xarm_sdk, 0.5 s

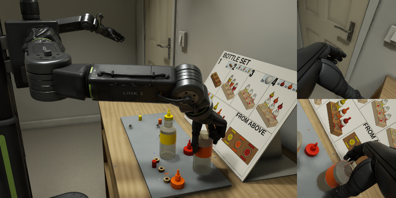R 384 -644 88, 1 0 -100, 97 26 1, 60, tips 12 3 105, 20 76 106, 5 75 105, -9 34 55, -18 33 50. L 522 330 254, 55 -57 -61, -72 -70 0, 81, tips 13 10 103, 18 -89 104, 3 -90 105, -11 -90 102, -24 -88 86. Base. Camera 3 -1088 406, 42 85 -33, 89 -45 0
right.set_servo_cartesian([383.6, -644.3, 87.7, 179.7, 0.0, 104.8])
right.set_gripper_position(634)
right.move_thumb(12.4, 2.9, 104.8)
right.move_index(20.2, 75.9, 105.6)
right.move_middle(5.5, 75.2, 105.5)
right.move_ring(-8.5, 34.0, 55.5)
right.move_little(-17.6, 32.9, 50.0)
left.set_servo_cartesian([522.4, 329.7, 254.3, -179.9, -52.1, -46.1])
left.set_gripper_position(850)
left.move_thumb(12.7, 10.4, 103.3)
left.move_index(17.7, -89.1, 104.2)
left.move_middle(3.3, -89.6, 105.2)
left.move_ring(-10.5, -90.1, 102.1)
left.move_little(-23.7, -87.9, 85.7)
base.move(0.0, 0.0, 0.0)

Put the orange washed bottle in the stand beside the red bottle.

right.set_servo_cartesian([383.6, -644.3, 87.8, 179.7, 0.0, 104.8])
right.set_gripper_position(482)
right.move_thumb(12.5, 8.1, 104.8)
right.move_index(20.2, 68.8, 105.6)
right.move_middle(5.4, 64.9, 105.5)
right.move_ring(-8.6, 34.2, 54.6)
right.move_little(-18.2, 32.9, 49.6)
left.set_servo_cartesian([522.3, 329.9, 254.1, -179.9, -52.1, -46.0])
left.move_thumb(12.6, 10.3, 103.3)
left.move_ring(-10.6, -90.1, 102.1)
base.move(0.0, -0.1, 0.0)
